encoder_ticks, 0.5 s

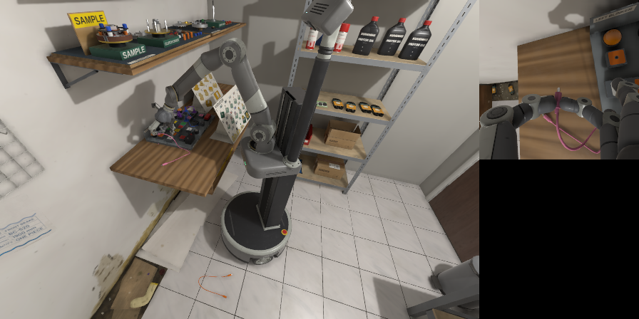R joints 35 22 8 110 22 29 70, 642 -231 1014, 50 2 -86, -55 -77 -34, 4, tips 0 -16 159, 30 95 176, 0 11 161, -30 94 176. Torso joints 754. Base. Camera 379 812 1689, -18 -72 -67, -98 20 5
2443,2299,2136,3295,2300,2375,2844,4,0,-16,159,30,95,176,0,11,161,-30,94,176,754,0,0,2048

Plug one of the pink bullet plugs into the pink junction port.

2440,2295,1988,3278,2325,2445,3179,0,0,3,145,30,94,176,0,-19,137,-30,95,176,754,0,0,2048
